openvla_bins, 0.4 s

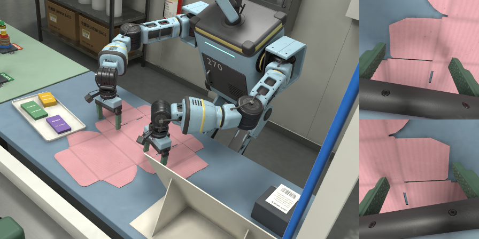R -294 8 1551, -7 85 53, -77 -38 51, 100. L -95 143 1384, -15 79 60, -58 -56 59, 100. Base. Camera 933, 12 -82 -56

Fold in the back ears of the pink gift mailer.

126 127 128 128 128 128 232 128 130 127 128 128 128 232 128 128 128
